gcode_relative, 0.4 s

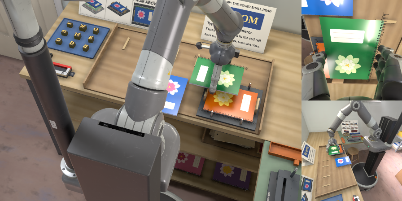R 578 -153 105, 1 1 -100, 100 -1 1, 150, tips 0 -88 177, 30 86 179, 0 86 179, -30 86 178. Base. Camera -469 -213 1303, 56 19 -81, 31 -95 -1

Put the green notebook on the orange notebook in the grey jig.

G91 G1 X-44.1 Y-63.0 Z-3.2 A0.0 B0.0 C0.0 S135.2
